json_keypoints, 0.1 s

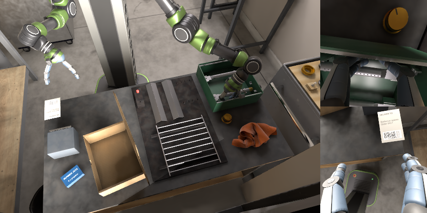R 373 -142 134, 48 13 -87, 26 -97 0, 126, tips 0 -75 146, 12 74 147, -12 74 147. L 404 718 47, 9 7 -99, 34 -94 -4, 22, tips 0 20 145, 12 -19 147, -12 -19 147. Base. Camera 1009 386 982, -50 -2 -86, -5 100 0
{"right": {"points": [315.0, -157.1, 237.7, 354.1, -71.3, 133.7, 391.6, -212.5, 133.8], "thumb": [0.0, -74.9, 145.6], "index": [11.5, 73.7, 146.7], "middle": [-11.5, 73.7, 146.7]}, "left": {"points": [392.6, 709.7, 166.4, 410.7, 698.8, 46.4, 396.6, 737.9, 48.0], "thumb": [0.0, 20.1, 145.4], "index": [11.5, -18.6, 146.7], "middle": [-11.5, -18.7, 146.7]}, "base": [0.0, 0.0, 0.000]}

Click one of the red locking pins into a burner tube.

{"right": {"points": [314.9, -157.3, 237.7, 354.0, -71.5, 133.6, 391.5, -212.7, 133.8]}, "left": {"points": [394.4, 710.8, 156.1, 412.1, 698.5, 36.2, 398.0, 738.1, 37.5], "thumb": [0.0, 20.3, 145.4], "index": [11.5, -19.0, 146.4], "middle": [-11.5, -18.9, 146.4]}, "base": [0.0, -0.1, 0.000]}
